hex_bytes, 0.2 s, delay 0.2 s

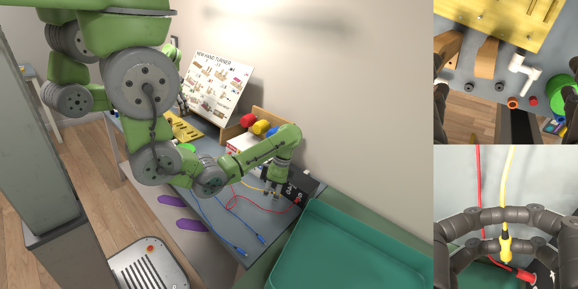R 251 586 542, -4 100 -8, 37 9 92, 0, tips 18 -5 129, 18 4 129, -18 10 128, -18 -11 129. L -190 448 966, 0 100 0, 88 0 -47, 126, tips 18 74 147, 18 -74 147, -18 -74 147, -18 74 147. Base. Camera 635, 4 56 83, 100 -7 0

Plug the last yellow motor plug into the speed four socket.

7B77E47FB8567C062BFF7800800800800800800800800800800800800800800800800800800000800800800800800800800800800800800800800800800
